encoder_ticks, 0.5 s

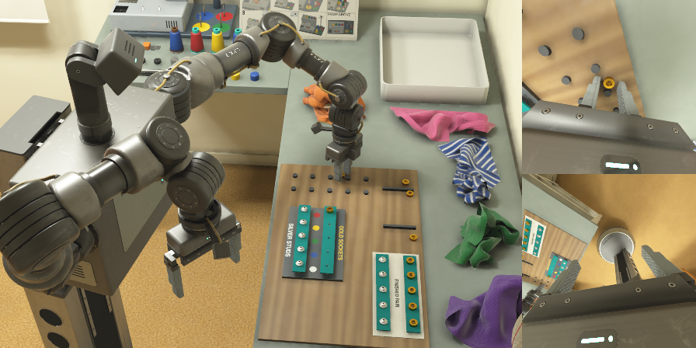R joints 153 31 -112 122 -73 52 -151, 372 -212 456, 0 0 -100, -50 -86 0, 110. L joints 85 74 -112 89 -64 0 84, 408 591 22, 0 0 -100, 35 94 0, 31. Torso joints 747. Base. Camera 790 -994 1452, -28 70 -66, 94 35 -3
3794,2401,779,3438,1222,2640,331,110,3019,2893,779,3058,1321,2043,3002,31,747,0,0,2048

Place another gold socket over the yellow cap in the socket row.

3794,2401,779,3438,1222,2640,332,110,3026,2897,782,3064,1312,2042,3004,15,747,0,0,2048
